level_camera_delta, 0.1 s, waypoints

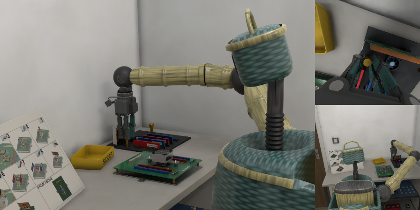R -141 580 2037, 0 100 0, 50 0 86, 21. Base. Camera 642, -1 22 97, 100 3 0

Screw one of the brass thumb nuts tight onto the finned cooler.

R501490500500501500494 B500500500
